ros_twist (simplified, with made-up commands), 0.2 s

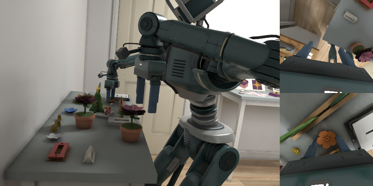R 270 -499 23, 0 -1 -100, -53 -85 1, 60. L 339 304 207, 0 1 -100, 4 -100 -1, 86. Base. Camera 564 918 367, -31 -93 -20, -95 30 9

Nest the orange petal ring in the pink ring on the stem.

right_twist: {linear: {x: 0.000, y: 0.000, z: 0.000}, angular: {x: 0.00, y: 0.00, z: 0.00}}
right_gripper: {position: 0.058}
left_twist: {linear: {x: 0.000, y: 0.000, z: 0.000}, angular: {x: 0.00, y: 0.00, z: 0.00}}
left_gripper: {position: 0.086}
cmd_vel: {linear: {x: 0.000, y: 0.000}, angular: {z: 0.00}}
